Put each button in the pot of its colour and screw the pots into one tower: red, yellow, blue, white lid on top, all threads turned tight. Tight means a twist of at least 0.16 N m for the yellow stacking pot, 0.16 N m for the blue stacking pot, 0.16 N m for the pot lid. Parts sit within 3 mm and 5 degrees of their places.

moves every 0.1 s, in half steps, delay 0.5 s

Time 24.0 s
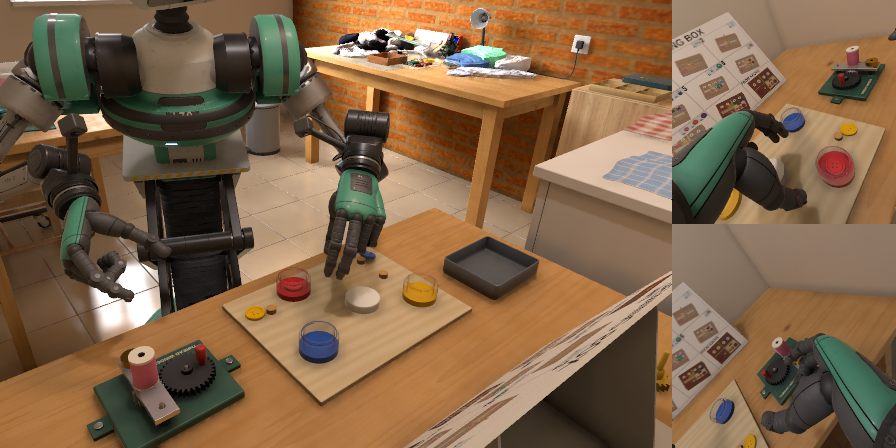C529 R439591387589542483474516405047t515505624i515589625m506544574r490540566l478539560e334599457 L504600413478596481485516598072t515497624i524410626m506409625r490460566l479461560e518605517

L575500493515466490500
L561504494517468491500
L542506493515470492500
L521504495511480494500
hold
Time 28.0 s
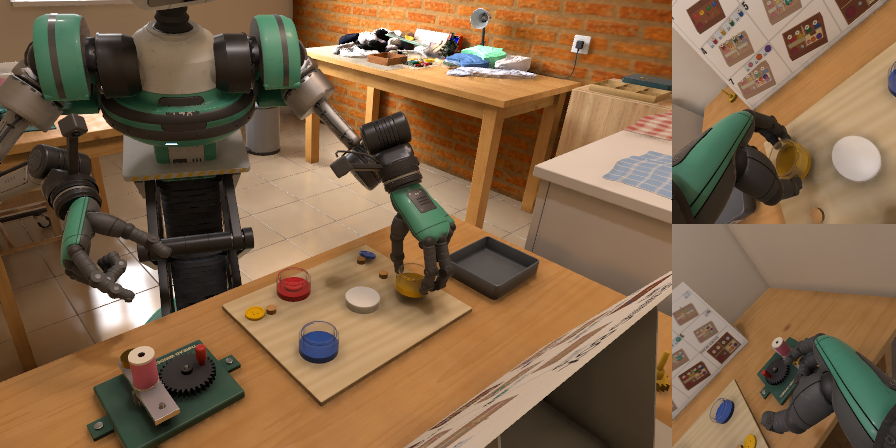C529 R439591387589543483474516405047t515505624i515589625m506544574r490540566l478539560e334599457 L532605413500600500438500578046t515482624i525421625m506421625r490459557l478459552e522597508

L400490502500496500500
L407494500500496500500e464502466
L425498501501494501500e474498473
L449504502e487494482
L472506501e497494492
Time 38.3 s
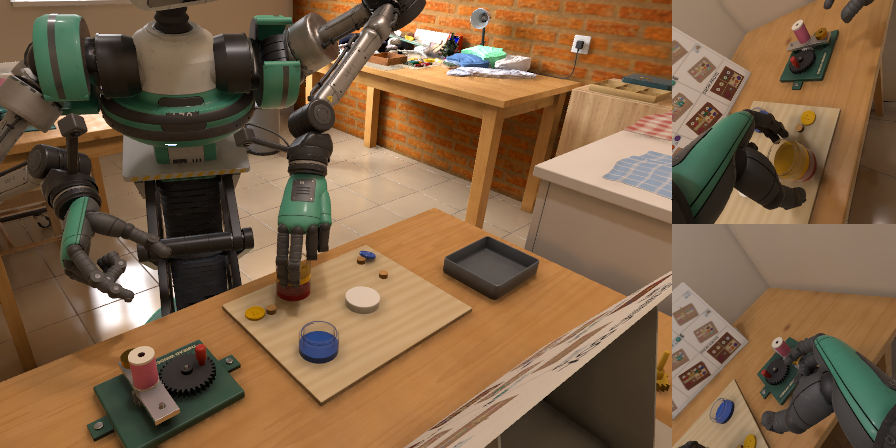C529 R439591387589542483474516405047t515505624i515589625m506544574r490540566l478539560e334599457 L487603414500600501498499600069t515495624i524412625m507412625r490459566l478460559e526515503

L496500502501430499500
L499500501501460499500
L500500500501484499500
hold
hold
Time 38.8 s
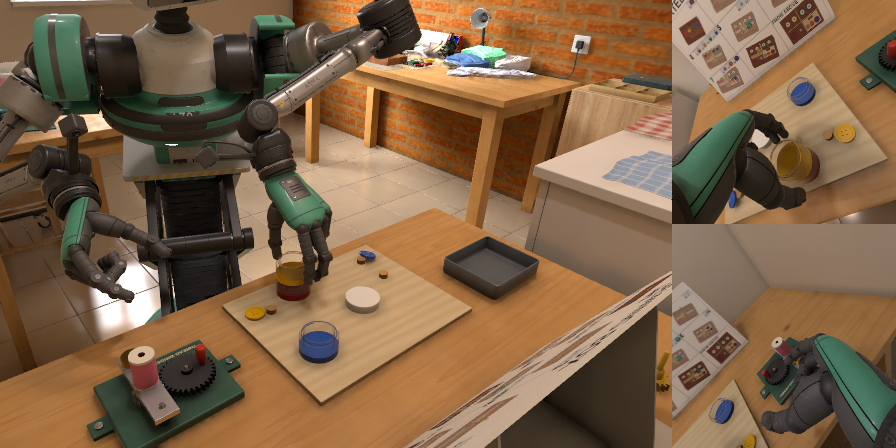C529 R439591387589543483474516405047t515505624i515589625m506544574r490540566l478539560e334599457 L487603414500600500424500565069t515495624i524412625m507412625r490459566l478460559e524525491

L499500499t500499500i500502500m500502500
Lt501496500i500503500
L499500499t501484499i499508500m499507499r500500498l501500499
Lt500496500i500505500m500504500r500500501l501501500
Lt500495500i500508500m500508500
Lt500497500m500511500r500500501l500500501
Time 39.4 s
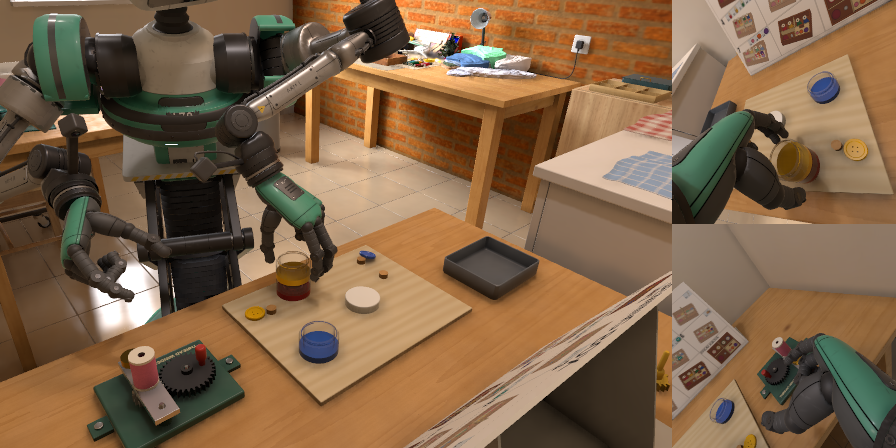C529 R439591387589542483474516405047t515505624i515589625m506544574r490540566l478539560e334599457 L487603414500600500410500544069t515495624i524412625m507412625r490459566l478460559e518526485

Lt500496500i500505500m500505500
Li500501500m500501500
Lt501482497i499507499m500506498r500500498l500500498
Lt502469493i499514498m500513496r500500497
Lt503465491i499517497m499517495r500500497l501500497
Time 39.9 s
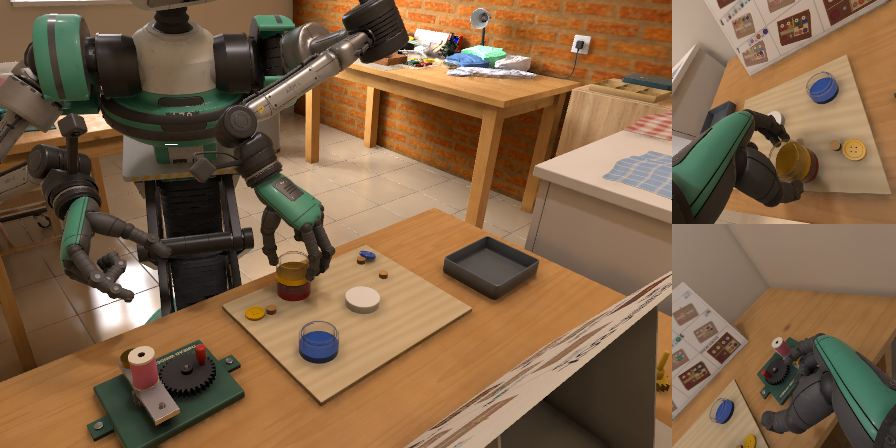C529 R439591387589543483474516405047t515505624i515589625m506544574r490540566l478539560e334599457 L486603413500600500410500544053t515487624i524419625m506418625r490460566l479461559e517526484

Li498518497r500500497
L500504500t503465490i498520496m499519495r500500497l501499498
L499510501r500500497l500500498
L499510501r500500497l500500498
hold
L500510500501500501500r500499497l500499498
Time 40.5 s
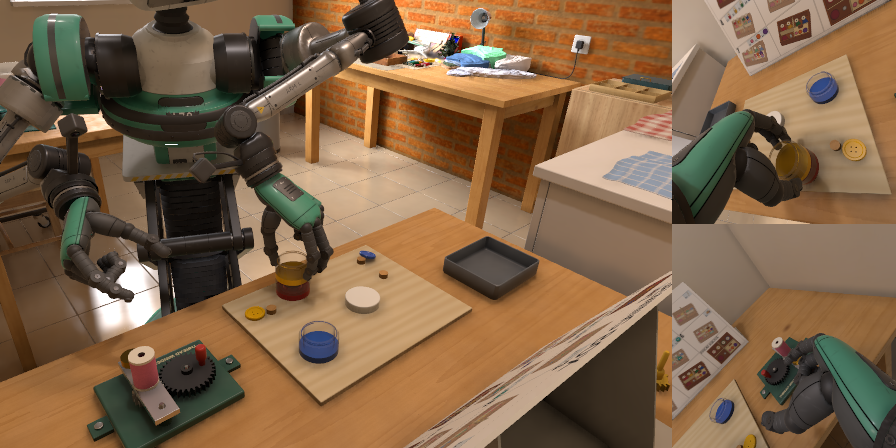C529 R439591387589543483474516405047t515505624i515589625m506544574r490540566l478539560e334599457 L486603413500600500410500544046t515484624i524423625m506422625r490460563l479461557e517526484

hold
L499510501501504501500
L499512501501520501500i498518496r499499499l500499498
L499512501501542501500
L500512503501572501500
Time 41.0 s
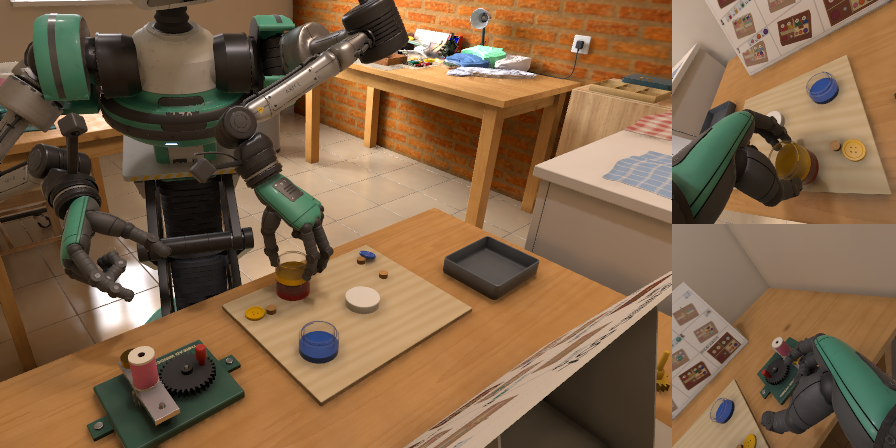C529 R439591387589542483474516405047t515505624i515589625m506544574r490540566l478539560e334599457 L486603413500600500410501544045t515484624i524423625m505423625r490460559l479460554e517527484

L499512501500598503500m501517495r500499499
L499514501500610503500
L499512501500612503500
L499512504500612503500
L499514504500612503500
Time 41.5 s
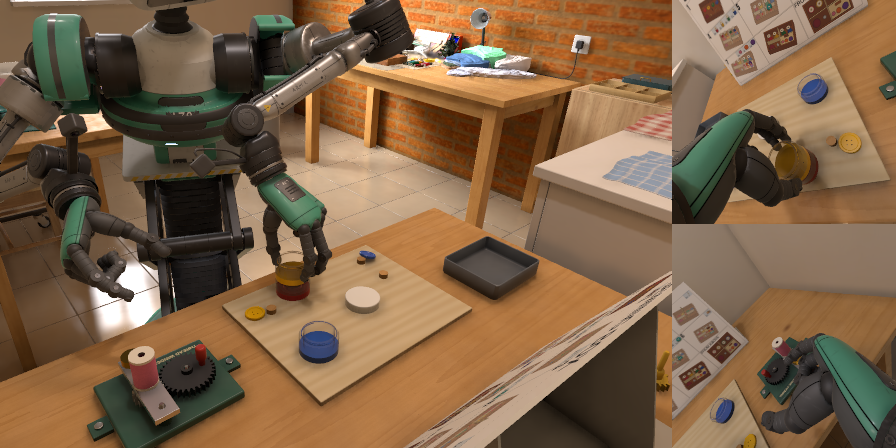C529 R439591387589542483474516405047t515505624i515589625m506544574r490540566l478539560e334599457 L486603413500600500420500560045t515484624i524423625m505423625r490458557l478459551e520527487

L497512503500608506500
L499512501503602508500
L501512499500608506500
L504514498497618500500
L503514500494622500500
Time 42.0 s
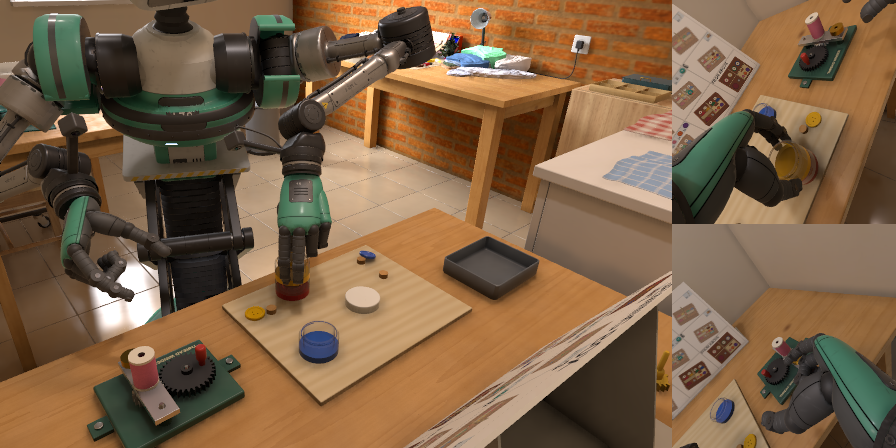C529 R439591387589542483474516405047t515505624i515589625m506544574r490540566l478539560e334599457 L486603413500600500502500600045t515484624i524424625m506423625r490457556l478459551e535532503

L501516499496618502500
L501514499499614501500
L501514499501612501500
L503514497501612501500
L503516497501612501500
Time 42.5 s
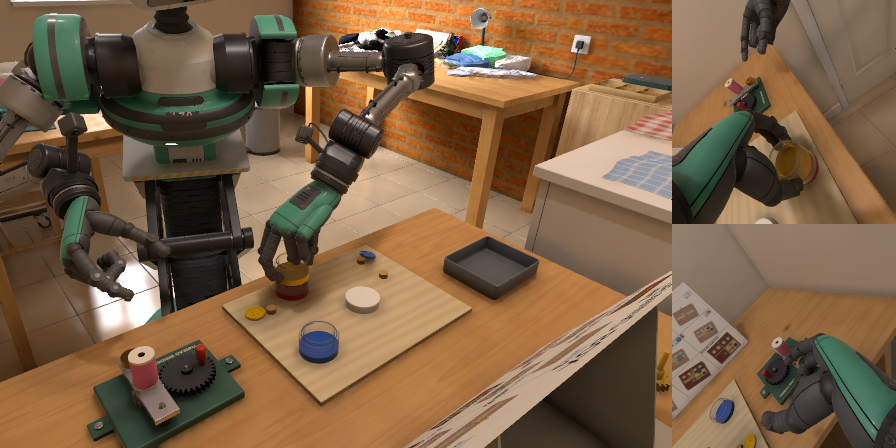C529 R439591387589542483474516405047t515505624i515589625m506544574r490540566l478539560e334599457 L487604413500600501576499565045t516484624i524424625m506424625r490457556l478459551e537543503

L501514499500612500500t501466490i497519496
L501514499500612500500
L501514499501612501500
L499514499503608500500
L499514499501590499500t501465490i498520496m500518495
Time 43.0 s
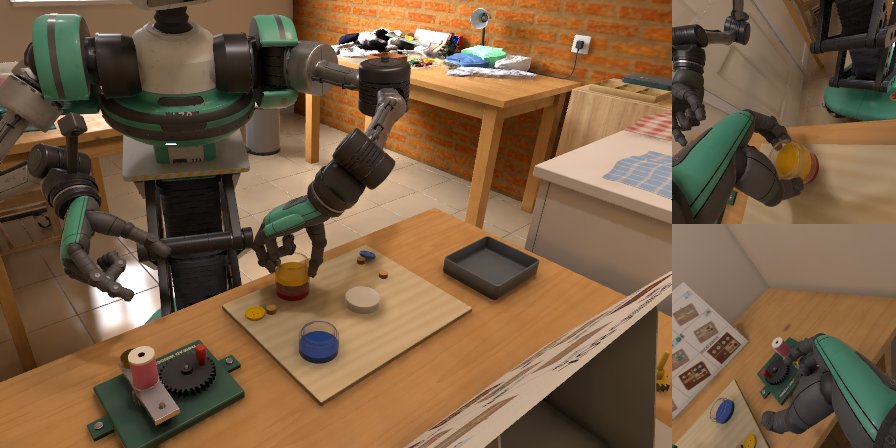C529 R439591387589542483474516405047t515505624i515589625m506544574r490540566l478539560e334599457 L487604413500600499592500462045t517484624i525423625m506423625r490457556l478459551e523552484

L501514499500568500500
L501514499501540501500
hold
Lt503465490i498519496
hold
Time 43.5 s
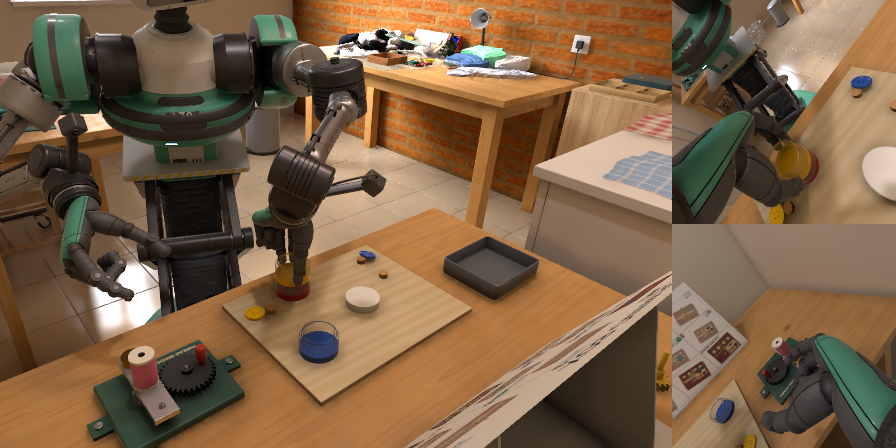C529 R439591387589542483474516405047t515505624i515589625m506544574r490540566l478539560e334599457 L486604413500600499523499403045t516484624i524423625m506423625r490457556l478459551e502550469

L500512500t503473494i498514498m500514497e494494497
L500508500t501491499i499505500m500505499e491488495
L500502500t500501500i500499500m500499500
L500502500t500501500i500499500m500499500
L500502500t500501500i500498500m500499500
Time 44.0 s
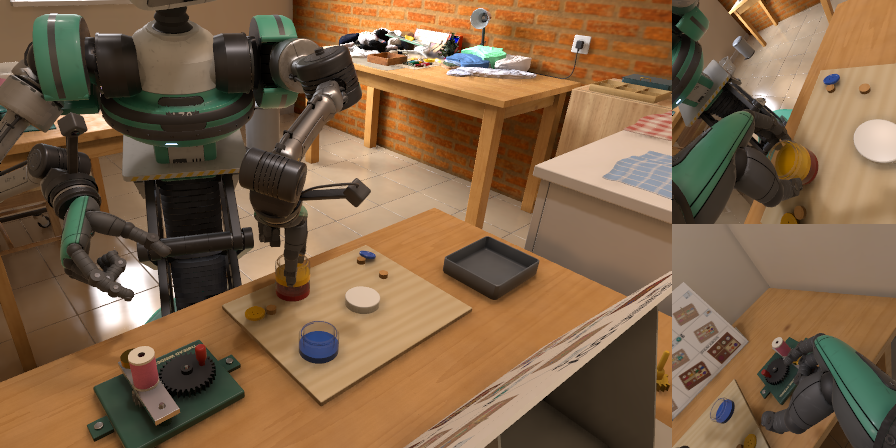C529 R439591387589542483474516405047t515505624i515589625m506544574r490540566l478539560e334599457 L487604413500600500500500400045t515483624i525423625m506423625r490457556l478459551e498546467

Lt500502500i500498500m500498500
L500500500t500504500i500496500m500496500
L500494500500494500500t500509500i499491500m500490500r500502503l501502503
L500484500500486500500t500513500i499487500m500486500r500502506l500502505e499490499
L500470500500472500500t500514500i499486500m500486500r500502505l500501504e500482500
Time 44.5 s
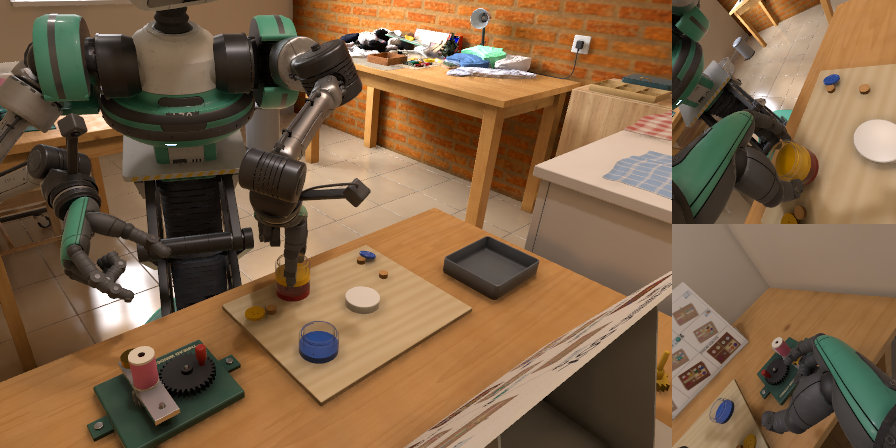C529 R439591387589542483474516405047t515505624i515589625m506544574r490540566l478539560e334599457 L487604413500600500499500400050t515486624i525421625m506421625r490457556l478459551e498544467

L500460500501460499500t500509500i500492500m500493500l500500502e503480506
L500460500501458499500r500500502l501500502
L500468500500464500500r500500502
L500482500500478500500r500500502
Lt500499500r500500502l500500502
Lr500500502
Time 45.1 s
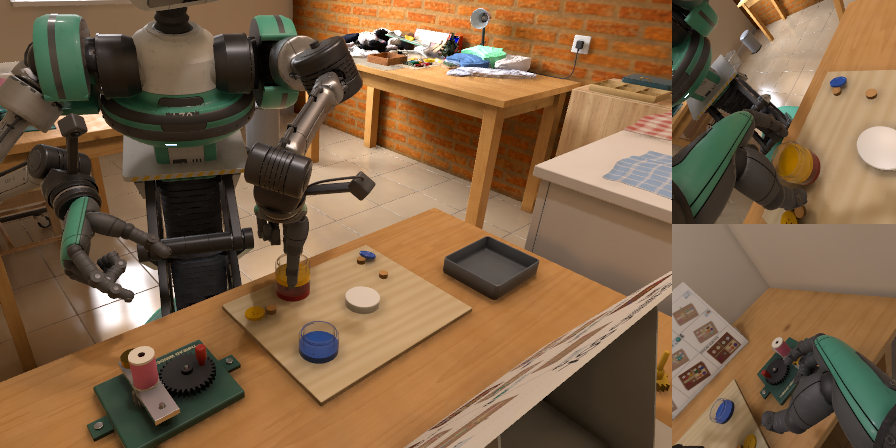C529 R439591387589542483474516405047t515505624i515589625m506544574r490540566l478539560e334599457 L486601413500600500509500400078t515500624i524406626m506406626r490460561l478461555e497542468

Lr500500502l500500502
hold
Lt500501500i499499500m499506499
Lt500504500i496496500m498527492
Lt500507499i493493498m499543474
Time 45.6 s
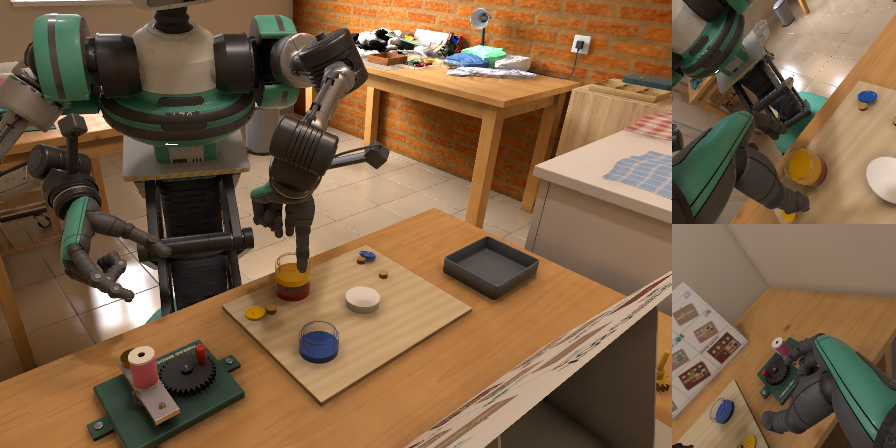C529 R439591387589543483474516405047t515505624i515589625m506544574r490540566l478539560e334599457 L486594413500600500534500406085t515504624i524403626m506403626r490460564l479461557e500540469

Lt500507499i493493498m501542455
Lt500505499m501524463
Lm500506479
Lm500501492
Lm500501496
L500498500500498500500t500498501i500503501
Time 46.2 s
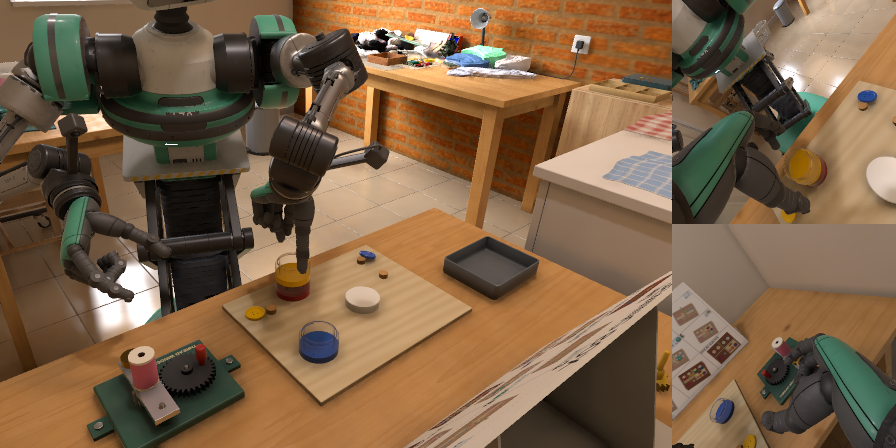C529 R439591387589542483474516405047t515505624i515589625m506544574r490540566l478539560e334599457 L486595413500600500534500406076t515507624i520399625m505432615r490460566l478461559e500540469

L500492500500482500500t500492501i500508502
L500482500501464499500t500488501i500511501
L497472497501444499500t500487501i500512500e526486513
L496466493501430499500i500512493e535478522
L494466489503420497500i500513486e545484528
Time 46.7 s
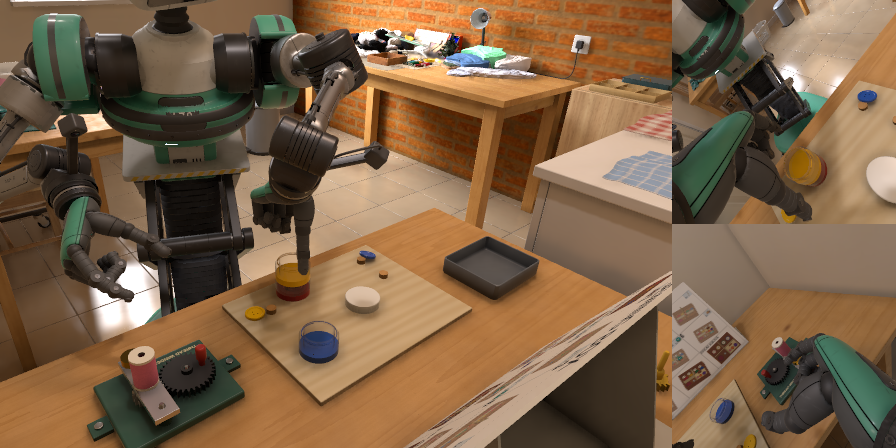C529 R439591387589542483474516405047t515505624i515589625m506544574r490540566l478539560e334599457 L486595413500600500534500406072t515512623i516394624m506456576r490460566l478461559e499540469

L493468487503414497500t500499497i501512484e558492535
L490468482503412497500t500495493i501509489e561504538
L488470481501412499500t500490485i500503495e562508542
L485480478503412500500t500490484i500503499e556510542
L484490474503412500500t501490488e549504541
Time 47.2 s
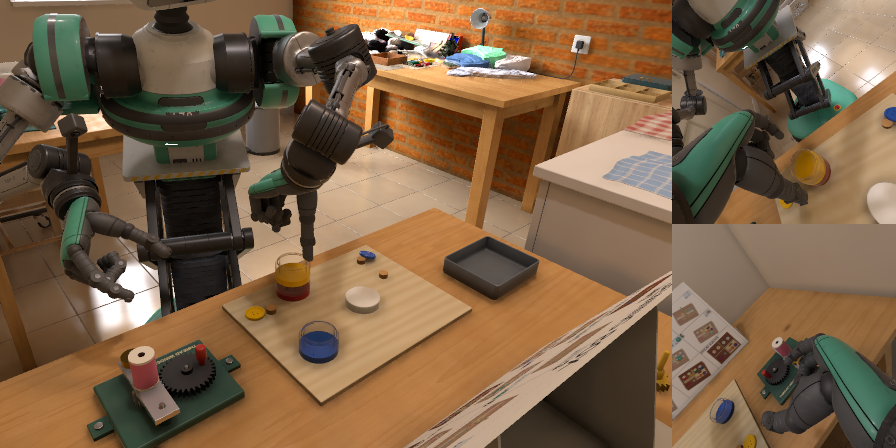C529 R439591387589542483474516405047t515505624i515589625m506544574r490540566l478539560e334599457 L486590412501600501565500424047t515497626i516411624m506456575r490460566l478461559e504537472

L484502471503412500500t500498502i501506499m500500499r500500499e542494543
L485512475503412500500t500501500i500500501r500500501e540488545
L488524481503412500500t500498498i500501500r500500501e535482547
L490530485501410501500t501489494i501506498m500500498r500500498l501500498e528472543
L491534489501410501500t500501498i500499500m500500501r500500499l501500500
